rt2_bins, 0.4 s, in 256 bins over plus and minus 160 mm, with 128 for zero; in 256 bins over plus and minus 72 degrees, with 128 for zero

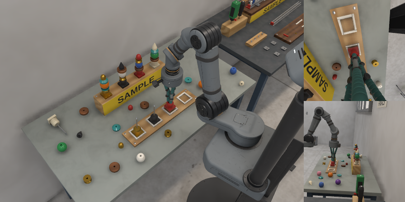R 450 -54 939, -1 0 -100, -95 -30 0, 5. Base. Camera -16 763 2027, 38 -53 -76, -82 -58 0

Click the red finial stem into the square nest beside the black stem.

0 127 128 123 128 127 129 255 128 128 128
